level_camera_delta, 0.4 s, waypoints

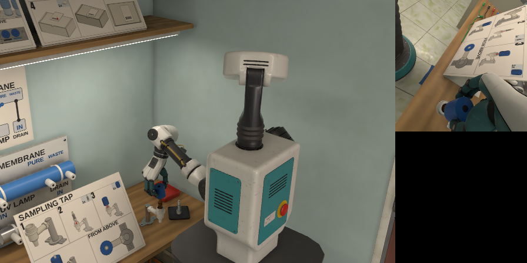R -120 936 1549, 20 96 18, -70 27 -66, 34, tips 14 23 124, 23 72 125, 6 72 125, -10 43 56, -22 42 51. Base. Camera 1902, 1 40 91, 100 -3 0

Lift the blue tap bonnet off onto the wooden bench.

R500498500500505500485t501510498i499494499m500493499r500500499l501499501 B500500500
